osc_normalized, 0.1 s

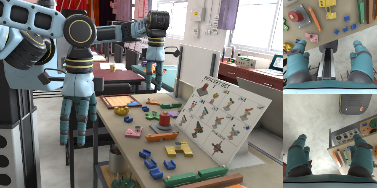R 269 -392 255, 0 0 -100, 0 100 0, 112, tips 19 -66 131, 19 66 131, -19 66 131, -19 -66 131. L 451 -38 288, 0 0 -100, 0 -100 0, 112, tips 19 66 131, 19 -66 131, -19 -66 131, -19 66 131. Base. Camera 406 -915 503, 0 96 -29, 100 1 6

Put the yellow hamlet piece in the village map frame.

[0.000, 0.000, 0.000, 0.000, 0.000, 0.000, -1.00, 0.000, 0.000, 0.000, 0.000, 0.000, 0.000, 0.000, 0.000, 0.000, 0.000, 0.000, 0.000, 0.000, 0.000, 0.000, 0.000, 0.000, 0.000, -1.00, 0.000, 0.000, 0.000, 0.000, 0.000, 0.000, 0.000, 0.000, 0.000, 0.000, 0.000, 0.000, 0.029, -0.064, -0.062]
